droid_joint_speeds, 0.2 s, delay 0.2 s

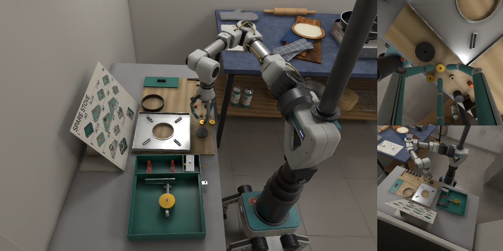R joints 123 80 -110 128 -85 90 -53, 380 -297 51, 0 1 -100, 17 -99 -1, 39, tips 0 -26 199, 22 13 200, -23 13 200. Torso joints 227. Base. Camera 563 550 963, -9 -66 -75, -100 9 4

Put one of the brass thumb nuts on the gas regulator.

[-0.11, 0.00, -0.06, -0.01, -0.12, -0.12, 0.00, 0.78, 0.000, 0.000, 0.000, 0.000, 0.000, 0.000, 0.000, 0.000, 0.000, 0.000, 0.000, 0.000, 0.00]
